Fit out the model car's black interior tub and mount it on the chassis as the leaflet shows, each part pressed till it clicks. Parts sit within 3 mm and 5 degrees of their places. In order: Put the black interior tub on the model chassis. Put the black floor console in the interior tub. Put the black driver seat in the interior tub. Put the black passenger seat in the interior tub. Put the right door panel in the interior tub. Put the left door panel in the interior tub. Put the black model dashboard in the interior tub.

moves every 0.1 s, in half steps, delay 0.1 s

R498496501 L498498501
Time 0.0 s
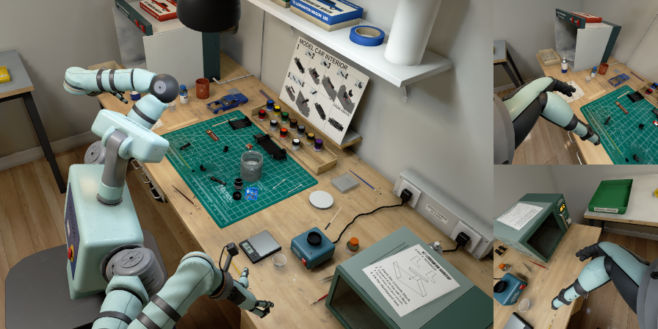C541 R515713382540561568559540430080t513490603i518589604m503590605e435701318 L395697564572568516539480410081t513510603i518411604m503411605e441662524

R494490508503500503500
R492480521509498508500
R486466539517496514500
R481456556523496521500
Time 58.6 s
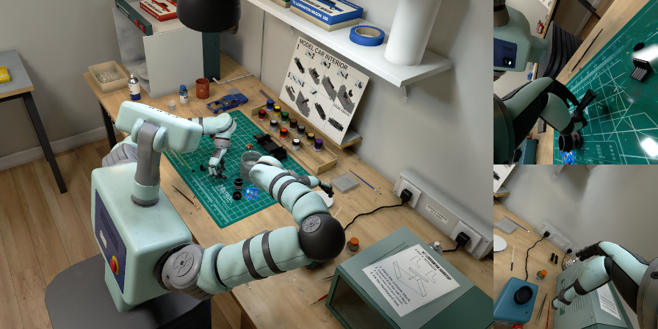C541 R555704450532595508592467523080t513490603i518589604m503590605e542652372 L483765537525596485551500586003t514473591i515452592m505464557e416724548

hold
Lm500500498
hold
L499496498t501492496m500499498
L498492499502494499500
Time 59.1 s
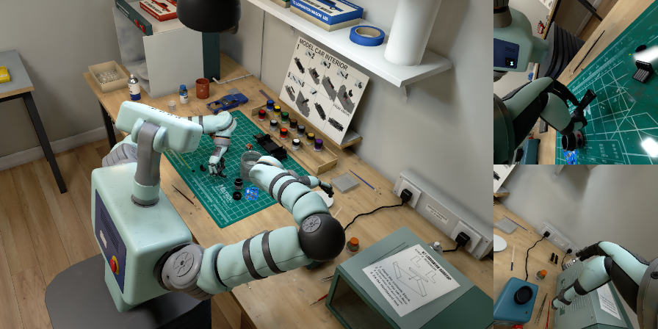C541 R555704450532595507592467523080t513490603i518589604m503590605e543652372 L483764537525596485551500586003t514473591i515452592m505464555e416723548

L497490497504486501500
L496486495506478505500
L496480495507470504500
L494478495507466502500
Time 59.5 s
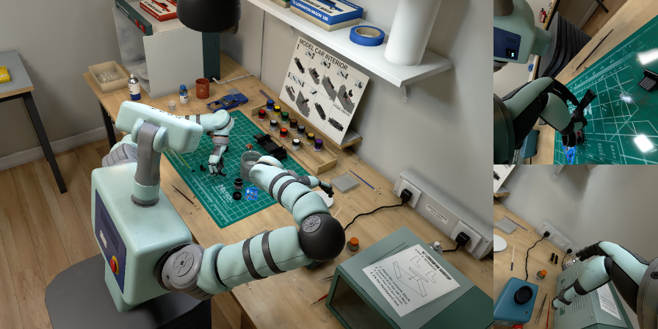C541 R555704450532595507592467523080t513490603i518589604m503590605e543652372 L483762537525597491540498592003t514473591i515452592m505463553e414722549

L494478495507466502500
L496480495507466502500e475498499
L497480497506464500500
L498480499506464498500
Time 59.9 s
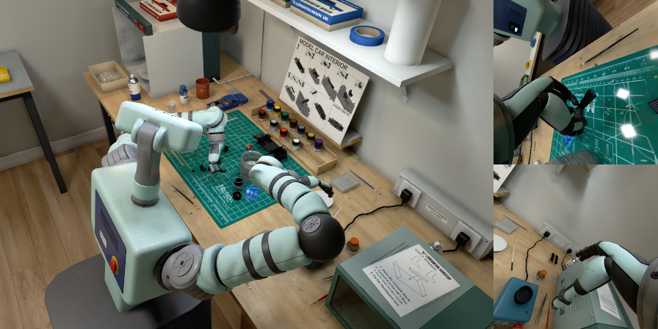C541 R555704450532595507592467523080t513490603i518589604m503590605e543652372 L482758537524597503514493599003t514473591i515452592m505463553e407720549

L499480498505464496500
L499480498503464497500
L500480500503464495500
L502482501503466495500
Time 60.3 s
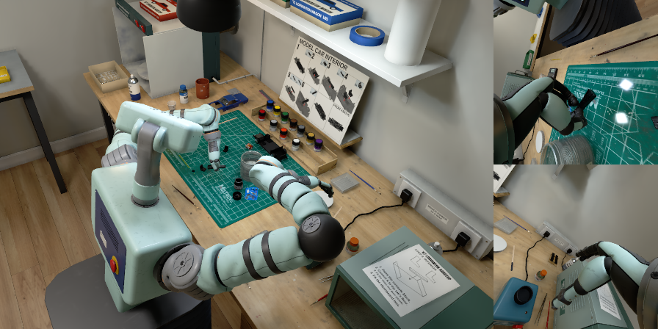C541 R555704450532595508592467523080t513490603i518589604m503590605e543652372 L482754538523596514486489598003t514473591i515452592m505463553e400718548

L503482503500466494500
L504484505498464492500
L506484507496464493500
L509486508496466493500
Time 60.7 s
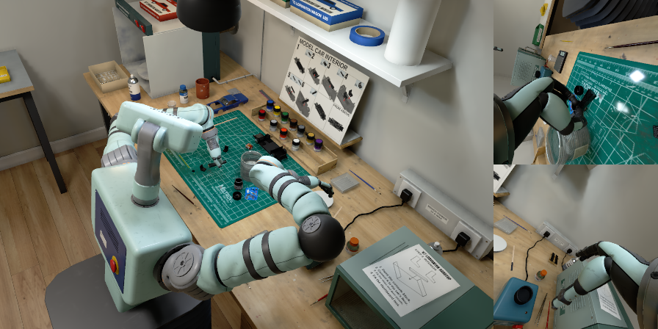C541 R555704450532595507592467523080t513490603i518589604m503590605e543652372 L483751539523595520459491591003t514473591i515452592m505463553e395715547

L510486512493466491500
L512486511491466492500e488508495
L512486511493466491500e490510495
L512486511493466491500
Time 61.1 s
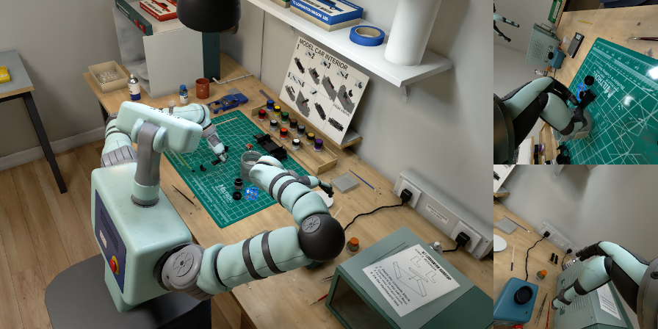C541 R555704450532595507592467523080t513490603i518589604m503590605e543652372 L485749542523595521437499577003t514473591i515452592m505463553e391715546

L509486510493466491500
L509486510493466491500
L512488511493466491500
L512486511491466490500
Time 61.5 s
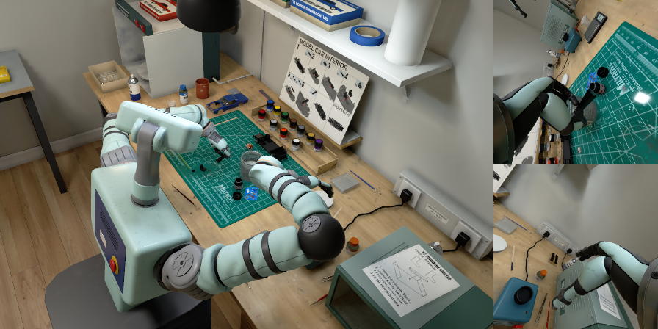C541 R555704450532595507592467523080t513490603i518589604m503590605e543652372 L488747545524595522419507558003t514473591i515452592m505463553e388715546

L512486511491466490500
L512488511493466491500
L512488513493466491500
L515488515493466490500
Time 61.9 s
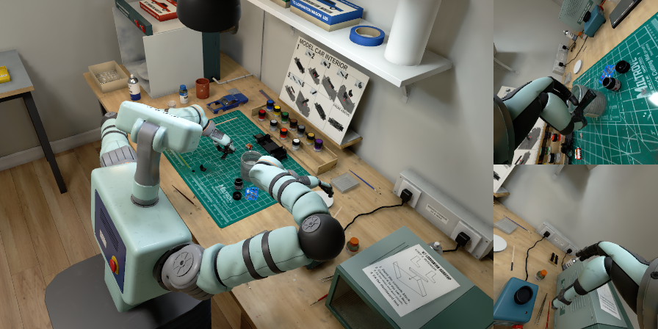C541 R555704450532595507592467523080t513490603i518589604m503590605e543652372 L491745548524595522407516534003t514473591i515452592m505463553e387714545

L517490516493466490500
L520490517493466491500
L520490519493466491500
L523492521493466490500t501491496i501508495m500499499
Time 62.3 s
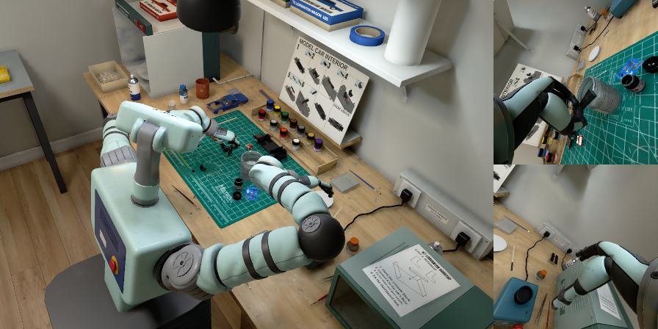C541 R555704450532595507592467523080t513490603i518589604m503590605e543652372 L495743552525594523403524508003t514473591i515452592m505463553e389716545

L523494522493466490500t501492496i501507496
L523494522493466490500t501491496i502509495
L523494522493466490500t501489495i502510494
L525492522493466490500t502488494i503511493
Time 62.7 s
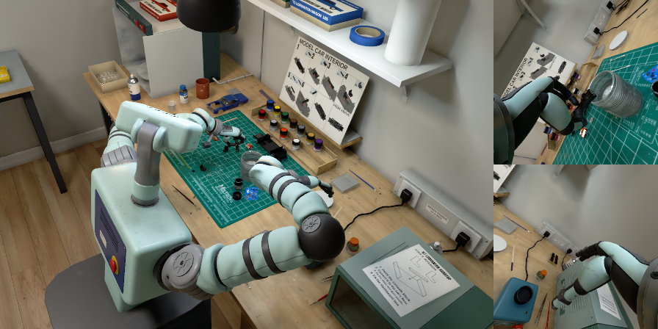C541 R555704450532595507592467523080t513490603i518589604m503590605e543652372 L500742558526594523407531482004t514473591i515452592m505462552e394722546

L526494524493466490500t502486493i503512492
L526494524493466490500t502485492i503514491
L525496522493468491500t502486493i503512493
L520496517496476493500t502485492i503513492
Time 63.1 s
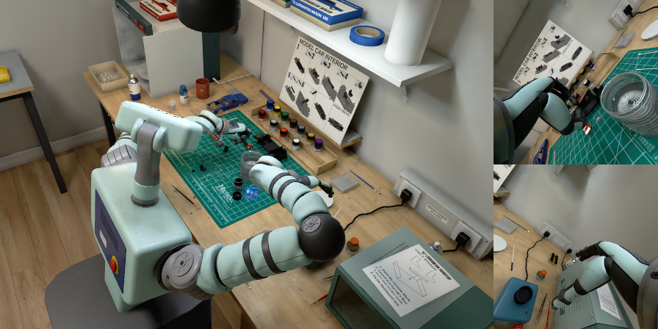C541 R555704450532595507592467523080t513490603i518589604m503590605e543652372 L506742564527593524417535457004t515473591i515452592m505462552e402728545

L512496511496484495500t502484491i503514491
L505496503t501488494i502511494
L500496500502498499500t501492496i502507496
L498496499502498499500i501507496
